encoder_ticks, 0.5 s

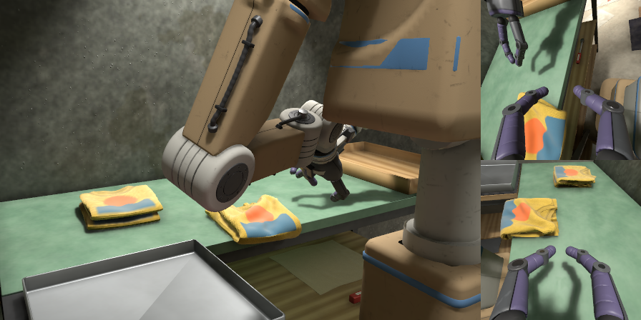R joints 57 28 -83 69 -33 14 133, 461 -58 883, 16 77 -61, 98 -20 0, 15, tips 0 -16 146, 0 15 147. L joints 12 25 -69 121 4 -60 82, 292 3 893, 49 -52 -71, -87 -27 -40, 40, tips 0 29 146, 0 -28 147. Torso joints 591. Base. Camera -389 614 1175, 84 -49 -24, -51 -86 1
2691,2363,1105,2833,1672,2211,3564,15,0,-16,146,0,15,147,2184,2333,1259,3419,2090,1364,2985,40,0,29,146,0,-28,147,591,0,0,2048

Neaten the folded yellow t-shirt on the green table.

2692,2363,1105,2832,1672,2211,3564,15,0,-16,146,0,16,147,2047,2366,1211,3421,2557,1548,2421,40,0,29,146,0,-28,146,591,0,0,2048
